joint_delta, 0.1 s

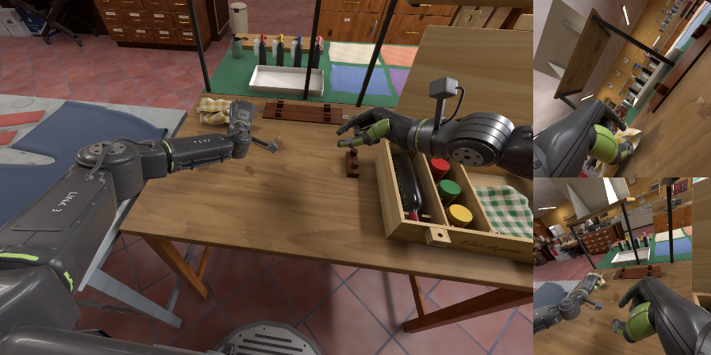R joints 105 59 -113 113 74 -16 88, 514 -100 195, 0 82 -58, 100 -1 -1, 11, tips 15 28 124, 16 66 126, 6 43 74, -10 40 66, -22 39 60. L joints 71 22 -98 60 -14 -49 91, 753 181 42, 65 30 -70, -75 14 -65, 10, tips 15 -29 124, 16 -64 126, 6 -43 75, -10 -40 66, -21 -40 59. Torso joints 365. Base. Head 8 50. Camera 100 10 529, 63 9 -77, 14 -99 0

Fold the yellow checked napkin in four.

R500500500500500500500501t500501501i500500500m500500500r500500500l500500500 L497493501483495509505501t500500500i500500500m499500499r499500500l500500500 B500500500 E500500
